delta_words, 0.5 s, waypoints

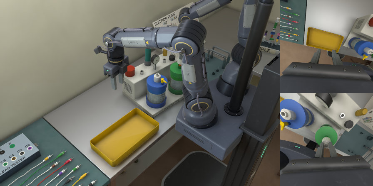R 219 868 1272, 0 100 0, 17 0 99, 17. L -95 797 957, 1 100 0, 56 0 83, 39. Base. Camera 1121, 0 66 75, 100 0 0

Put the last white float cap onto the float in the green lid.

R right 1 down 13 close 4 L right 0 B500500500
